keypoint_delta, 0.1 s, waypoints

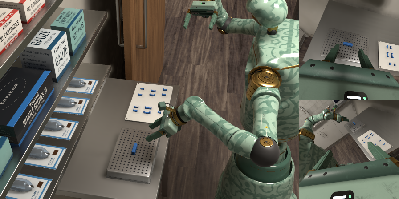R 216 865 1566, -32 48 -82, -86 21 46, 110. L 9 1045 1079, -72 69 12, 18 2 98, 60. Camera 1189, 0 63 77, 100 0 0

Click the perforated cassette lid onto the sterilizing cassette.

done
